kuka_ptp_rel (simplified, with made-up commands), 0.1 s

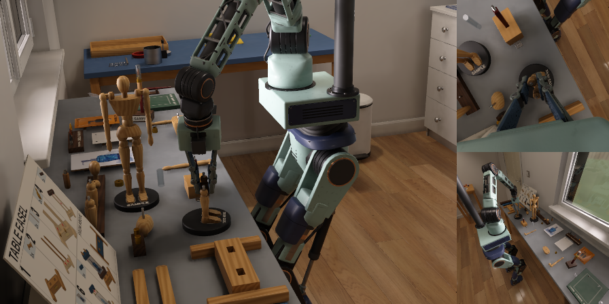R joints -66 47 -23 93 11 57 145, 358 344 101, -6 -25 -97, -97 25 -1, 20. Torso joints 377. Base. Camera 561 1679 723, -18 -91 -37, -98 21 -5

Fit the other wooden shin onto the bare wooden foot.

PTP_REL {A1 0.04, A2 0.18, A3 0.04, A4 -0.12, A5 0.04, A6 -0.05, A7 -0.01}
GRIP(11.4)
